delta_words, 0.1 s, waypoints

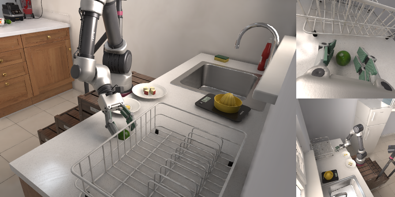R -61 483 654, 49 57 -65, -80 0 -60, 63. Camera 518, 3 48 88, 100 -6 0

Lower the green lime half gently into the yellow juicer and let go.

R right 0 tipaway 0 close 23
